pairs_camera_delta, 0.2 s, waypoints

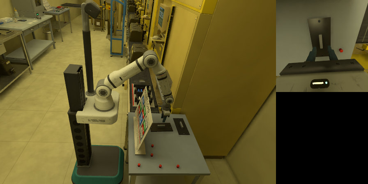R 218 235 1387, -11 82 57, -13 -58 81, 38. Base. Camera 1048, 10 -82 -56

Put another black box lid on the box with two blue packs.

position x=+0 y=+20 z=+4 rotation rx=-0.1 ry=+0.8 rz=+0.6 grip=+3 | base forward=+0 left=+0 turn_left=+0.0
